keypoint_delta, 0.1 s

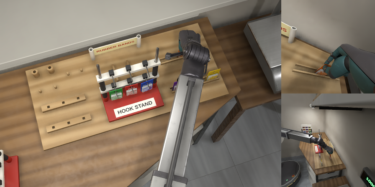R 168 1235 677, -3 100 9, 1 -9 100, 0, tips 17 42 121, 20 55 120, 6 36 87, -9 31 78, -18 32 70. Camera 1324, 1 93 37, 100 -1 0

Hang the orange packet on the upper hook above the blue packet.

R500500500t500512495i500495498m500500500r500500499l500500500
